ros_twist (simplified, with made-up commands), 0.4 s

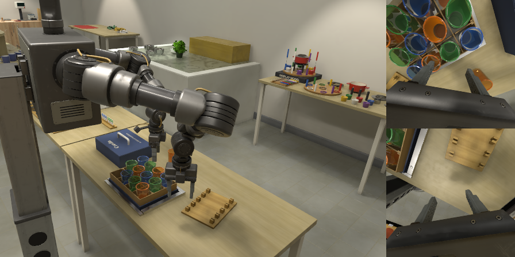R 360 -313 966, 0 0 -100, 82 -58 0, 70. L 426 33 942, 0 0 -100, 58 82 0, 76. Base. Camera -117 -1110 1654, 50 76 -41, 85 -53 4

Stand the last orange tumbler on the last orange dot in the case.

right_twist: {linear: {x: 0.000, y: 0.000, z: 0.000}, angular: {x: 0.00, y: 0.00, z: 0.00}}
right_gripper: {position: 0.070}
left_twist: {linear: {x: 0.197, y: 0.113, z: -0.006}, angular: {x: 0.00, y: 0.00, z: 0.00}}
left_gripper: {position: 0.076}
cmd_vel: {linear: {x: 0.000, y: 0.000}, angular: {z: 0.000}}
